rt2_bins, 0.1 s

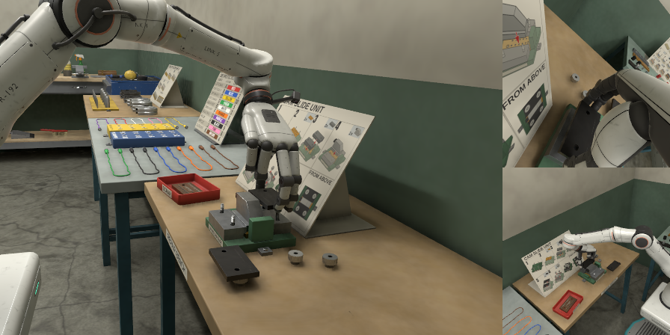R 651 172 93, -8 -1 -100, 6 -100 1, 102, tips 21 6 177, 33 129 178, 9 130 178, -14 61 80, -31 59 72. Base. Camera 316 -655 389, 32 91 -26, 95 -32 4

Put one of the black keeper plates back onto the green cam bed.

0 128 128 127 128 128 128 92 128 128 128 128 128 128 128 128 128 128 128 128 128 128 128 128 128 128
